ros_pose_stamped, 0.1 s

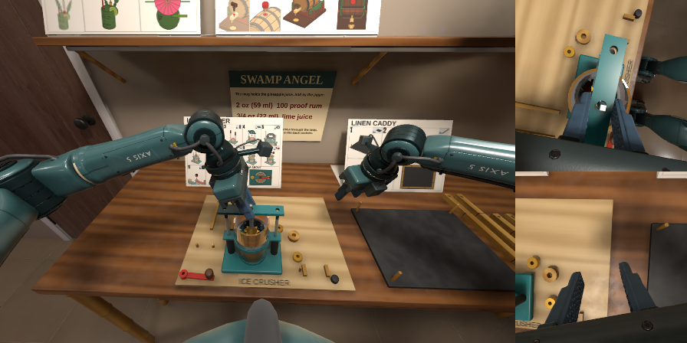R 496 -246 184, 33 9 -94, 25 -97 -1, 44. L 407 26 218, -1 -34 -94, -100 1 0, 26. Base. Camera 116 2 550, 80 2 -61, 2 -100 0
right_pose: {position: {x: 0.4961, y: -0.2458, z: 0.1842}, orientation: {x: -0.977, y: -0.123, z: -0.171, w: 0.026}}
right_gripper: {position: 0.0441}
left_pose: {position: {x: 0.4072, y: 0.0265, z: 0.2180}, orientation: {x: 0.693, y: -0.700, z: 0.121, w: 0.124}}
left_gripper: {position: 0.0255}
base: {forward: 0.0000, left: 0.0000, turn_left: 0.000}

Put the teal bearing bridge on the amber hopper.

left_pose: {position: {x: 0.4070, y: 0.0265, z: 0.2139}, orientation: {x: 0.693, y: -0.700, z: 0.122, w: 0.124}}
left_gripper: {position: 0.0013}
base: {forward: -0.0001, left: -0.0001, turn_left: 0.000}
